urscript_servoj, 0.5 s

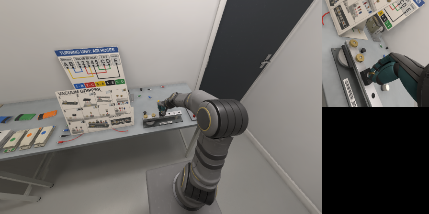R joints 30 13 27 118 37 20 -63, 501 31 955, 3 -1 -100, 90 44 2, 4, tips 12 30 104, 17 47 105, 3 45 105. Torso joints 544. Base. Camera 18 142 1517, 68 -15 -72, -21 -98 0
servoj([0.5167, 0.2317, 0.4742, 2.0615, 0.6534, 0.3447, -1.1039])
rq_move(242)
set_thumb([0.012, 0.030, 0.104])
set_index([0.017, 0.047, 0.105])
set_middle([0.003, 0.045, 0.105])
set_torso([0.544])
set_base([0.000, 0.000, 0.0000])

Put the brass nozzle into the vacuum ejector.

servoj([0.5163, 0.2301, 0.4721, 2.0621, 0.6514, 0.3485, -1.1004])
rq_move(231)
set_thumb([0.012, 0.028, 0.104])
set_index([0.018, 0.050, 0.105])
set_middle([0.003, 0.047, 0.104])
set_base([0.000, 0.000, -0.0001])
